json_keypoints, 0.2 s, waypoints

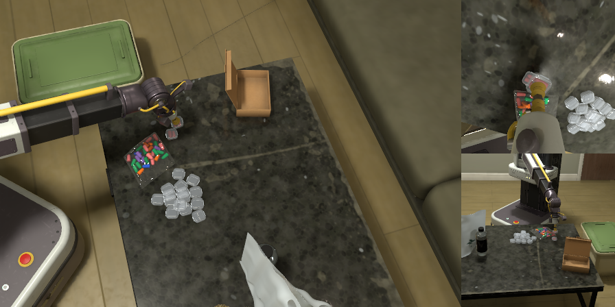R 450 590 87, 14 22 -97, 99 -7 13, 0. Camera 917 -32 1359, -19 42 -89, 88 47 4
{"arm": {"points": [432.5, 563.4, 203.1, 439.8, 590.4, 86.0, 459.6, 589.1, 88.7]}}

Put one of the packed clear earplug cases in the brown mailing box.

{"arm": {"points": [434.2, 565.0, 204.1, 441.6, 591.8, 86.9, 461.3, 590.5, 89.6]}}
